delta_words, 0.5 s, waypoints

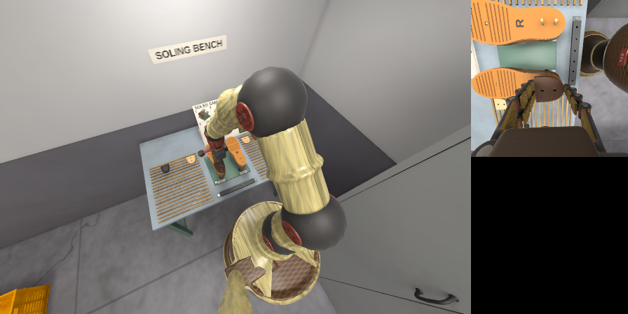R -84 770 428, 0 100 0, 45 0 -89, 62. Base. Camera 956, 0 85 53, 100 0 0

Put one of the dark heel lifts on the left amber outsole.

R down 10 close 5 B500500500
